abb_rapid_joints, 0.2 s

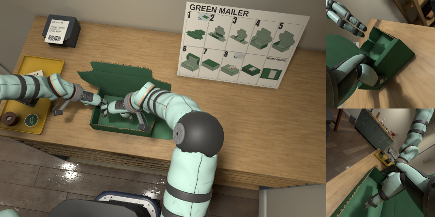R joints 125 33 -139 95 28 35 58, 465 -8 121, -4 11 -99, 0 99 11, 81, tips 13 -9 104, 18 87 105, 4 89 105. L joints 111 39 -138 87 21 24 54, 526 97 37, 14 1 -99, -7 100 0, 5, tips 12 -33 103, 18 -49 104, 5 -51 104. Torso joints 259. Base. Camera 214 -200 950, 34 5 -94, 14 -99 0
T_ROB_R: MoveAbsJ [124.7,33.5,-139.2,94.9,27.7,34.8,58.5], vmax, fine, tool0;
T_ROB_R: g_MoveTo 80.6;
T_ROB_R: Set_thumb [12.6,-8.7,103.6];
T_ROB_R: Set_index [17.7,86.7,104.7];
T_ROB_R: Set_middle [3.6,88.5,105.2];
T_ROB_L: MoveAbsJ [110.7,38.9,-138.5,87.4,20.7,23.7,53.7], vmax, fine, tool0;
T_ROB_L: g_MoveTo 4.7;
T_ROB_L: Set_thumb [11.6,-32.7,102.6];
T_ROB_L: Set_index [17.7,-49.5,104.4];
T_ROB_L: Set_middle [5.4,-50.5,104.4];
Set_torso [259.1];
Set_base [0.0,0.0,0.0];

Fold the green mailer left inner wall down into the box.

T_ROB_R: MoveAbsJ [121.6,30.2,-134.7,91.9,25.4,30.7,64.0], vmax, fine, tool0;
T_ROB_R: g_MoveTo 56.9;
T_ROB_R: Set_thumb [12.6,6.3,104.6];
T_ROB_R: Set_index [17.7,72.7,105.7];
T_ROB_R: Set_middle [3.6,76.5,105.2];
T_ROB_L: MoveAbsJ [110.6,38.8,-138.5,87.2,20.7,23.8,53.7], vmax, fine, tool0;
T_ROB_L: g_MoveTo 0.0;
T_ROB_L: Set_thumb [14.2,-62.9,85.4];
T_ROB_L: Set_index [16.8,-27.0,92.3];
T_ROB_L: Set_middle [4.4,-36.3,96.4];
